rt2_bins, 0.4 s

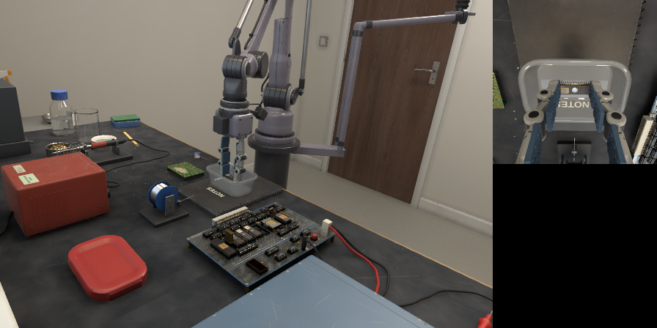R 322 -113 915, 0 0 -100, 71 71 0, 36. Camera 1088 -68 1237, -93 -1 -37, -4 100 6

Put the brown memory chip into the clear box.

0 128 129 117 128 128 128 133
